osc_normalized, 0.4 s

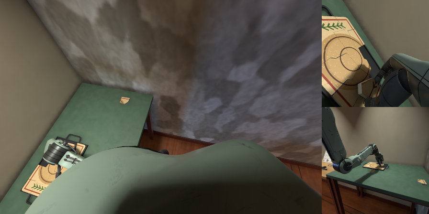R 574 230 59, 22 -25 -94, 73 68 0, 29, tips 20 23 149, 19 88 150, 8 54 77, -14 51 68. Base. Camera 85 -43 849, 41 -33 -85, -62 -78 0

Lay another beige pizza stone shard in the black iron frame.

[0.125, -0.041, -0.066, -0.008, 0.007, -0.012, 0.76, 0.000, 0.000, 0.000, 0.000, 0.000, 0.000, 0.000, 0.000, 0.000, 0.000, 0.000, 0.000, 0.000, 0.000, 0.000]
